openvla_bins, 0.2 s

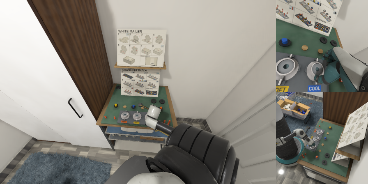R 102 187 799, -16 68 72, 42 -61 67, 38, tips 15 11 125, 15 83 126, 6 43 74, -10 41 64, -22 39 59. Base. Head -43 42. Camera 754, 0 -74 -67

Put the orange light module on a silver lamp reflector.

128 128 128 128 128 128 100 128 128 128 128 128 128 128 128 128 128 128 129 128 128 128 128 128 128 128 128
